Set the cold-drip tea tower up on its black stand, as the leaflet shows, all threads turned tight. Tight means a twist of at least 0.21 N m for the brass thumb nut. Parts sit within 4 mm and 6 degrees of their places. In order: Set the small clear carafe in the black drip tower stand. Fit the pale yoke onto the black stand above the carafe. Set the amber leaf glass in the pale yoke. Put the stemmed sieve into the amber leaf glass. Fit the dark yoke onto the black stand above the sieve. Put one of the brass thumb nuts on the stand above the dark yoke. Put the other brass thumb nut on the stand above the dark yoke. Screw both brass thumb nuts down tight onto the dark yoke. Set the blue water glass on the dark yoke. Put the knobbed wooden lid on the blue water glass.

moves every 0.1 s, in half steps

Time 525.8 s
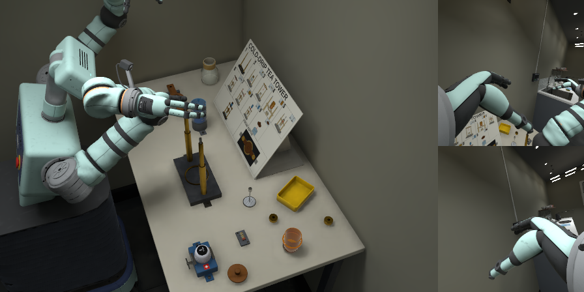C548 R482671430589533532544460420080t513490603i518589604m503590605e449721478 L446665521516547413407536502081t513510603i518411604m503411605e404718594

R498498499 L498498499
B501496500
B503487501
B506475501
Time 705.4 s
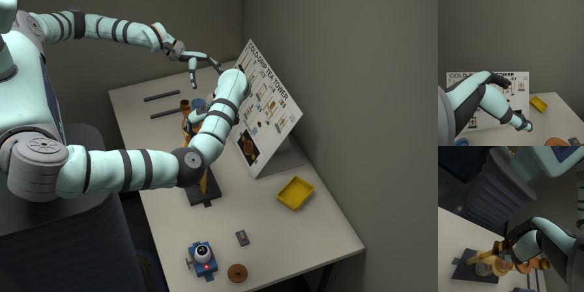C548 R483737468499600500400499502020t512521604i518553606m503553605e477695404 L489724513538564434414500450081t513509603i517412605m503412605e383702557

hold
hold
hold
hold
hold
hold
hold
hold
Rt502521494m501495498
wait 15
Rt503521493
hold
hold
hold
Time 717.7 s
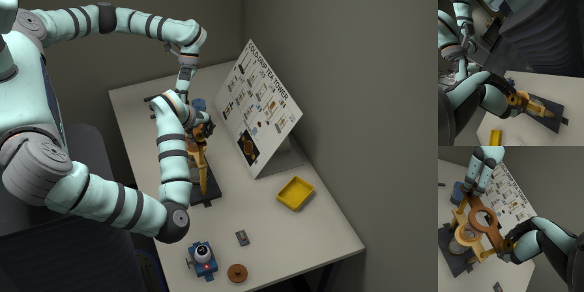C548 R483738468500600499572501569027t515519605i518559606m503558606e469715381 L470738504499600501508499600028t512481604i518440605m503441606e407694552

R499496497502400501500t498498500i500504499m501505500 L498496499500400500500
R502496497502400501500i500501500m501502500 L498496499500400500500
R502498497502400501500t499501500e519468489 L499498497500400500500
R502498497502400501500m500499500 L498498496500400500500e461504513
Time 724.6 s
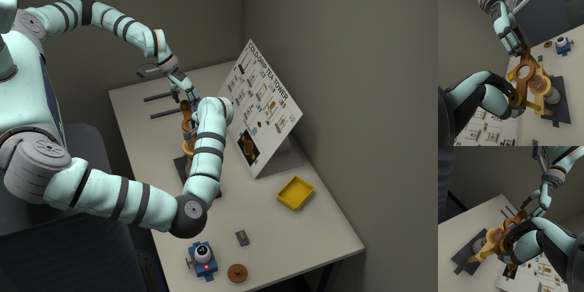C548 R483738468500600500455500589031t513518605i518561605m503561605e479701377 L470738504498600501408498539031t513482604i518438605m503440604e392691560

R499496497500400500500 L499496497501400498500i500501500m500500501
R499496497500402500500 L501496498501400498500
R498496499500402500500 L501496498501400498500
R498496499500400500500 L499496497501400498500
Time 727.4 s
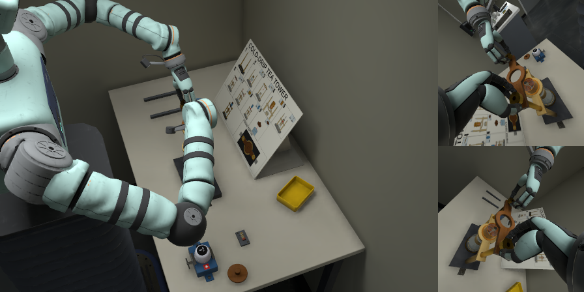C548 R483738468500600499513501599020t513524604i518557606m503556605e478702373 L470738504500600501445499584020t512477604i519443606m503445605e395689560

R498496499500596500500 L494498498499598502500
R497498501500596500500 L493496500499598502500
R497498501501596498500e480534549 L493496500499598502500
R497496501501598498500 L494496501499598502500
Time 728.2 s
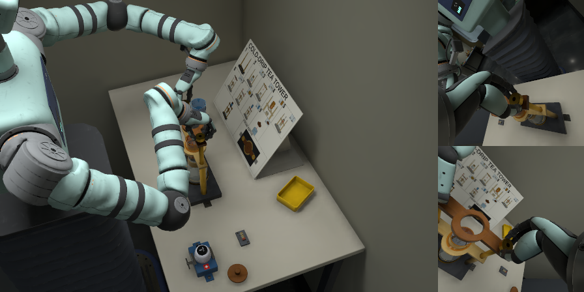C548 R483738468500600501596500528020t513523604i519556605m503555605e468715390 L470738503499600499555501583020t511478604i519445605m503446605e418687547

hold
hold
L497496501500500500500
hold
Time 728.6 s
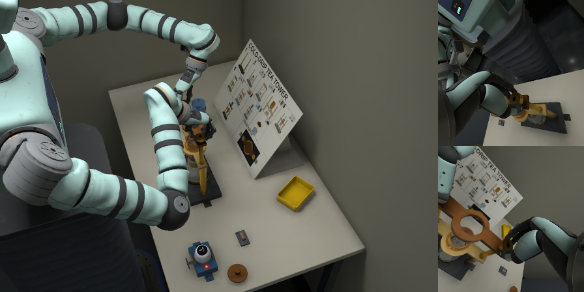C548 R483738468501600500596499528020t513523604i519556605m503555605e468716390 L470738503500600499555501583020t513478604i519445605m503446605e419687546

hold
hold
L498498499500500500500
hold
Rt503519494m501496498 Lt504482495m500506498
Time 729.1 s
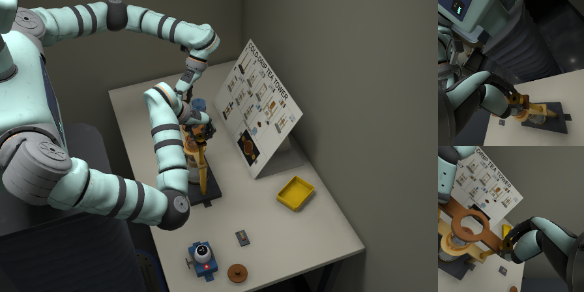C548 R483738468500600500596500528020t513523604i519556605m503555605e468715390 L471738503500600499555501583020t513478604i519445605m503446605e419688546

hold
L498498499500500500500
hold
hold
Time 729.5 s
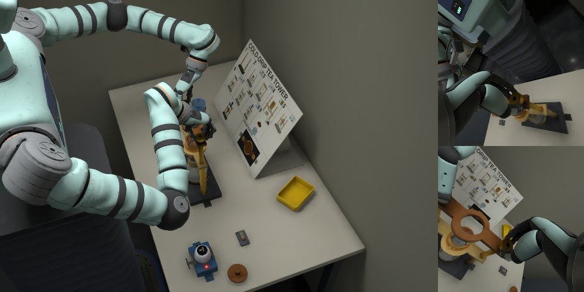C548 R483738468500600500596500528020t513523604i519556605m504555605e468715390 L471738503500600498555501583020t513478604i519445605m503447605e419688546

hold
R498496499500496500500t502515496i498491497m500496499 L496496502502496501500t503486496i498511497m500504499
R498496499500490500500t501506499i499496499m500499500 L492496505503490502500t501494499i499504499m500501500
R498496499500472500500t500499500i500501500m500501500 L493496503503472502500t500501500i501500500m500500499
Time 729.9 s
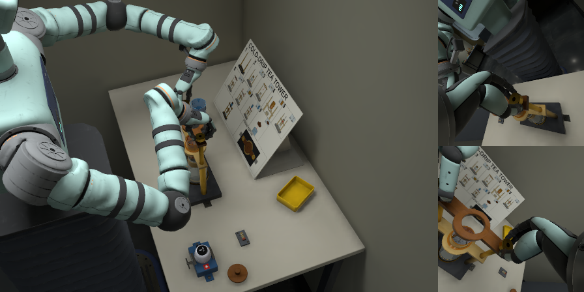C548 R483738468500600500595500531021t513522604i518556605m504555605e469715389 L470738504499600500553501585021t513478604i518444605m503445606e418688547

R498496499500452500500i501501500 L494496501502450501500t500501500i501499500m500500499
R497498498500428500500t499499500i501502500m500502500 L494496501501428498500t501502500i501498500m500499500
R497498498500410500500t499498500i500502500m500503500 L497496501501410498500t501503500i500498500m500499500
R498496496500402500500t499497500i500503500m500504500 L497498501500402500500t501504500i500496500m501498500
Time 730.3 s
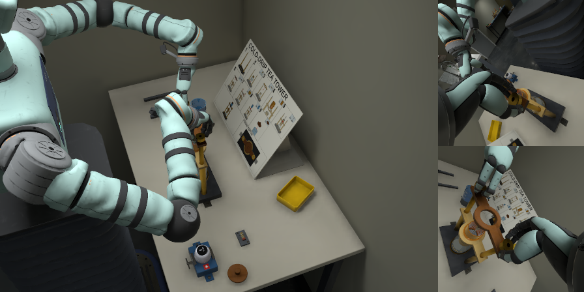C548 R483738468500600500568500573025t514520605i519559605m504558605e475708378 L470738504499600501504499600026t513480604i519442606m502442606e407689554

R499496497502400501500i500503500 L498498499500400500500t500502500m501499499
R501498498502400501500i500502500 L498498499501400498500t500501500
R501498498501400503500e514474497 L499498497499400497500
R499496497501400503500i499500500 L498496496499400497500m500501499
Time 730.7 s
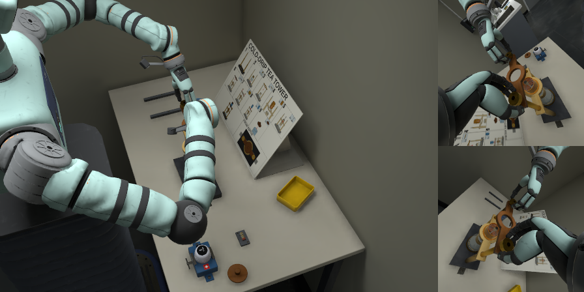C548 R483738468500600499500501600030t513518605i519561605m504561605e479700373 L470738504499600501435498576031t513483604i519439606m503440605e395687560

R498496499502402501500 L498496496498402499500
R499496497502402501500 L498496496499402497500m500499500e496532491
R499496497500400500500 L499496497501400498500
R498496499500402500500 L501496498501400498500
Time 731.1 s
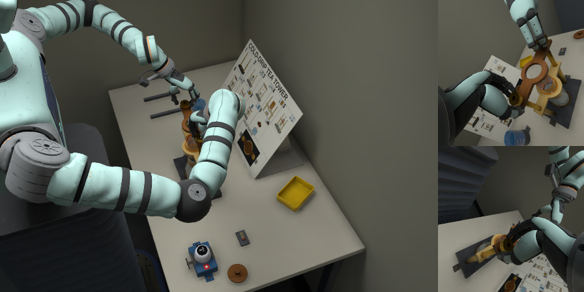C548 R483738468500600500425500566031t513518605i518561605m504561605e481696383 L470738504498600500400498503031t513483604i519439606m503440605e394692559

R500498500500402500500 L499498497501400498500
R500496500500402500500 L499496497501400498500i499500499
R498496499500408500500 L499496497503408499500
R497496498501442498500 L500496496503444499500i499500500m500499500
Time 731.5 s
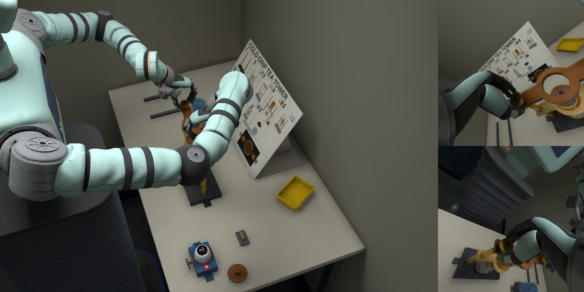C548 R484738468499600501400499504031t513518605i518561605m504561605e480690402 L470738504500600499421500439031t513483604i518439605m503440605e406700550

hold
hold
R498496496498500499500 L497496498502500501500
hold
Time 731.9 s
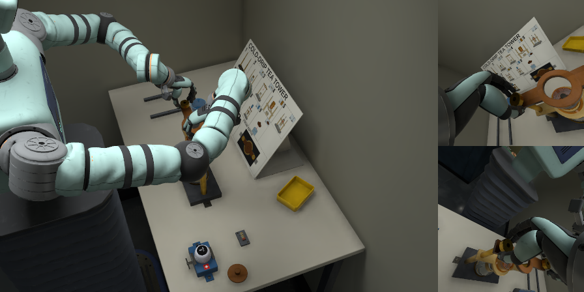C548 R483738468500600501400500500031t513518605i518561605m504561605e480689404 L470738503500600500423500436031t513483604i518439605m503439605e408700548

R498498499
hold
hold
R499498497500502500500t500506500i500494500m500495500 L498498496t500495500i500505500m500504500
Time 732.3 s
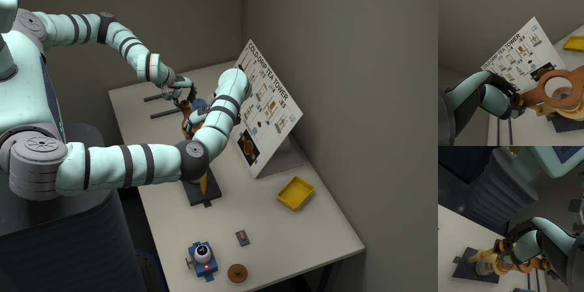C548 R483738468500600500400500500030t513518605i518561605m504561605e480689404 L470738504499600500423500436031t513483604i518439605m503439605e408700548

L498498496500502500500
R498496496500504500500i500494500m500495500 Li500505500m500504500
R497496498500506500500i500500499m500501500 L497496498500504500500t499501500i500501500m500504500
R498498499500508500500t500507498i499494498m500498499 L498496499500510500500m500504500
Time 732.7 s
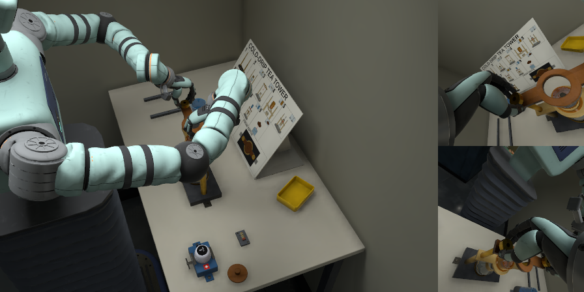C548 R483738468500600500400500503023t513521605i518557606m504558606e480690404 L470738503499600500422500437024t513480604i518442606m503443605e407700548

R499498497500514500500t501514496i499490497m500496498 L498496499500516500500m500504500
R497496498500530500500t502519494i499486497m500493498 L497496498500530500500m500504500
R497496498500550500500i499486496 L497498498500550500500t500495499i500504499m500501500
R497496498501574498500 L497498498499572502500t501490498i499508498m500502499
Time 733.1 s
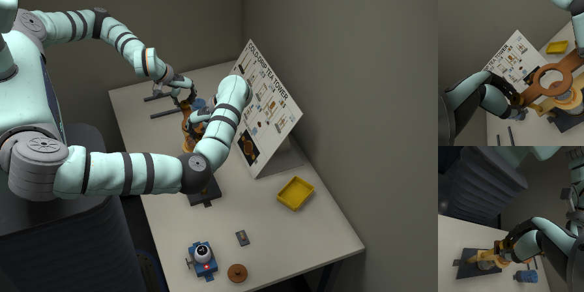C548 R483738468500600499403500526020t513523604i518557605m503556605e481692398 L470738504499600501409500458024t513480604i518443606m503446605e403699552

R497498498501592498500 L495498497499592502500t501489498
R497498498502596501500 L496498495498598499500t501489498i499509498m501503499
R499496497502596501500 L495498497497598501500t501489497i500511497m501504498
R499496497502596501500e491518435 L495498497497598501500t501488497i500513497m501506498
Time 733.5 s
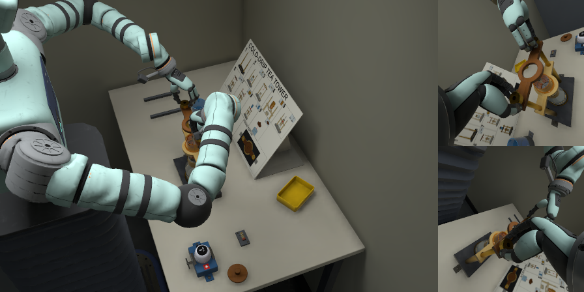C548 R483738468500600499444501583020t513523604i518556605m503556605e481696380 L470738504499600501404499527021t512477604i518442606m503445605e393690560

R498496499502596501500 L495498497497596501500t501487496i500514496m500507497
R498496499501596498500 L495496497497596501500t502486496i499515495
R498496499501596498500e489516484 L496498500499596502500
R498498499500596500500 L496498500499596502500t503486496
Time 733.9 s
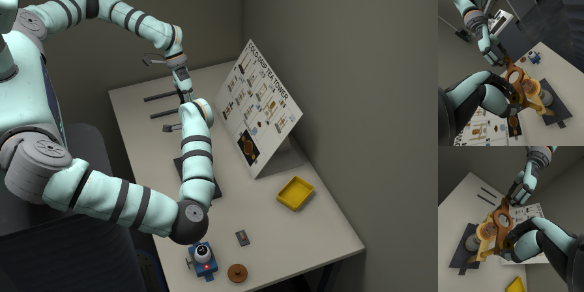C548 R483738468500600500521500598020t513523604i518557605m503556605e479699372 L470738504500600501453499588020t512476604i518443605m502445605e397686560

R498496499500596500500 L494496498499598502500
R498496499500598500500 L494496498499598502500
R500496500501598498500e482536555 L493496500499598502500
R500496500501596498500 L493496500499598502500
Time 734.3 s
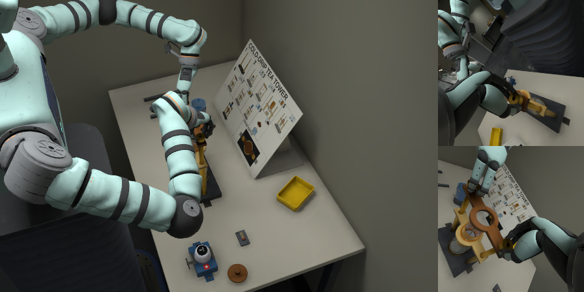C548 R483738468499600500581500559020t514523605i518556605m503555605e476706379 L470738504500600500524500597020t511477604i518443605m502445605e410687553

R498496499500590500500t500519493 L494496501501590503500
R497496501498556499500 L494496501502556501500
R497496501499520497500 L494496501502522501500t505485495i499513496
R498496499
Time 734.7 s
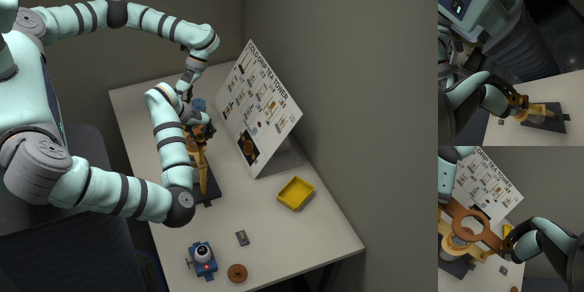C548 R483738469500600501596500528020t512523604i518556605m503556605e471711389 L470738504500600500555501583020t511477604i517443605m502445605e419686547

hold
L497496501500500500500
hold
L496496500
hold
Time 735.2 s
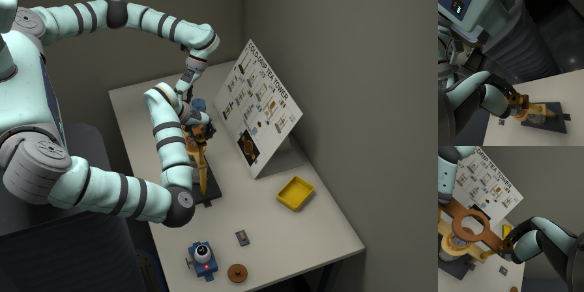C548 R483738469500600500596500528020t512523604i517556605m503556605e471711389 L471738504500600499555501583020t511477604i517443605m502446605e419686547

L498498499500500500500
hold
hold
hold
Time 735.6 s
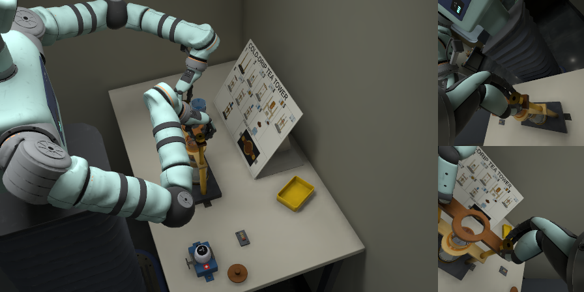C548 R483738469500600500596500528020t512523604i517556605m503556605e471711389 L471738503500600499555501583020t512477604i517443605m502446605e419686547

L498498499500500500500
hold
hold
hold
hold
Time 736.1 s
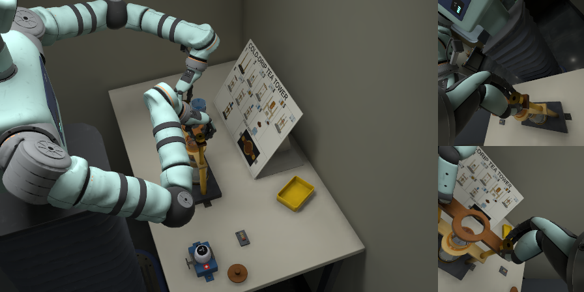C548 R483738469500600500596500528020t512523604i517556605m503556605e471711389 L471738503501600498555501583020t513477604i517443605m503446604e419686547

R499496497500496500500t501511497i500493498m500498499 L494496501503496502500t502492498i500508498m501503499
R499496497500490500500t500501500i500499500m500499500 L492496502503490502500t500499500i500501500m500501500
R498496499500472500500t500499500i500501500m500501500 L493496503503472502500t500501500i500499500m500499500
R498496499500452500500t499499500i500502500m500502500 L493496503502452501500t501501500i500498500m500499500
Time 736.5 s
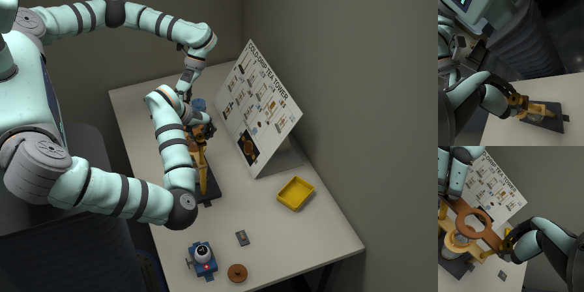C548 R483738468500600500593500538023t513521605i518557605m503556605e473710387 L470738504499600500546500589023t511479604i517442605m502445605e417686548

R497496498500428500500t499499500i500502500m500503500 L493496500500428500500t501502500i500498500m500499500
R497498498500408500500t499499500i500503500m500503500 L496498500500410500500t501502500i500497500m500498499
R498498496500400500500t499498499i500503500m500503500 L498498499500402500500
R500496496502400501500t500498500i500502500 L498498499500400500500i500499500
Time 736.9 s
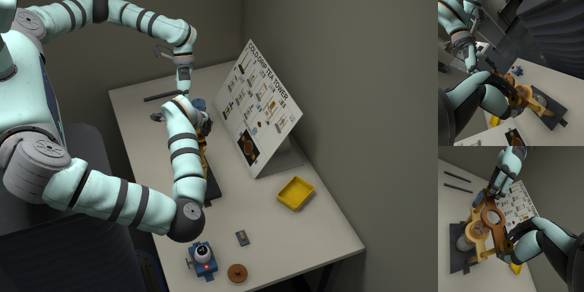C548 R483738468500600499544501590028t512519604i518560605m503560605e478703375 L470738504499600501476499597028t512481604i517439605m502441605e404687556

R500496496502400501500m500502500 L499496497500400500500
R499498497502402501500e512472496 L497498498500400500500
R499498497502402501500 L497498498501400498500
R500496500502400501500 L498496496499402497500
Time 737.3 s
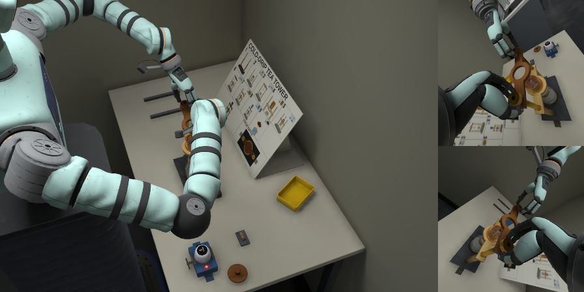C548 R483738468500600500481500598030t512518604i518561605m503561605e481696373 L470738504498600501422498562028t512481604i517439605m502441604e394684561

R500496500500400500500 L498496496499402497500i500501500
R498496499500402500500 L499496497501400498500
R498496499502402501500 L501498498501400498500
R498496499500402500500 L501496498501400498500
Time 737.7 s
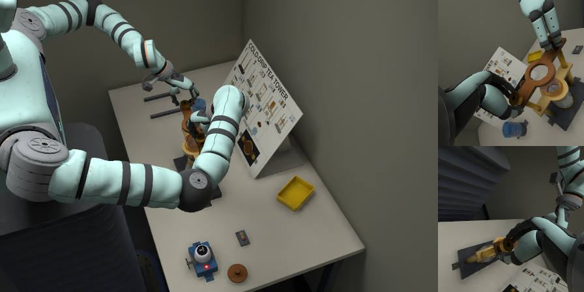C548 R483738468500600501414499551031t513518604i518561605m503561605e482693387 L470738504499600499401499484028t512481604i518439605m502441604e397691558

R498496499500402500500 L499496497503400499500m500499500
R498496499500408500500 L499496497503408499500m501498501
R497496498498442499500 L499496497503444499500t500501501
R497496498499480497500 L499496497i500499500
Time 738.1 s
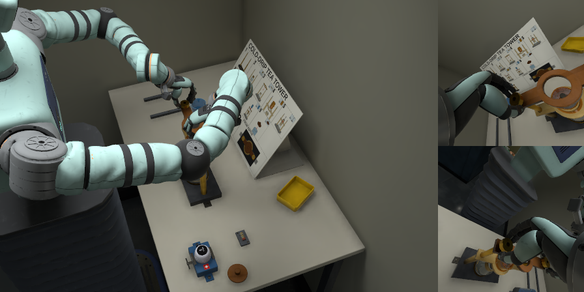C548 R484738468499600501400499500031t513518604i518561605m503561605e480688404 L470738504500600499423500436029t512481604i517440605m503440605e408697550

hold
L498496496502500501500t500501500m500499500
hold
hold
Rt500503500i500497500m500498500 L498498499t500497500i500503500m500503500
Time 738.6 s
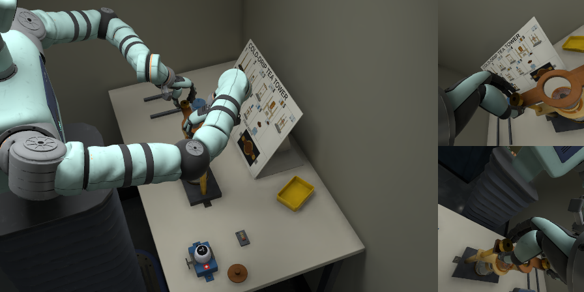C548 R483738468500600501400500500031t513518604i518561605m503561605e480688404 L470738503499600500423500436031t512483604i518439605m503439605e409697549

R498498499500502500500t500505500i500495500m500495500 L498498499500502500500t500495500i500506500m500505500
R497498498500504500500t500505500i500495500 Lm500505500
R498498496500506500500t500505500i500500499m500495500 L497496498500504500500t500495500i500506500m500505500
R498498496500508500500t500499500i500501500m500495500 L497496498500510500500t500501500i500501500m500505500
